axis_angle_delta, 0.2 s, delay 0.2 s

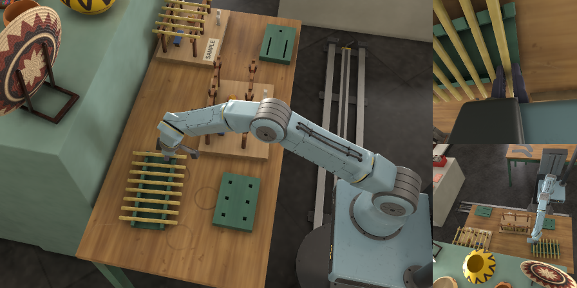R 767 -92 45, 21 2 -98, 10 -99 0, 11. Base. Camera 453 585 1294, 11 -52 -85, -98 -19 0

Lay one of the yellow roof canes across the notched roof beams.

position: -0.4 -0.8 8.9; rotation: -0.36 0.93 -0.01 0.1; gripper: 0.0
base: 0.0 0.0 0.0
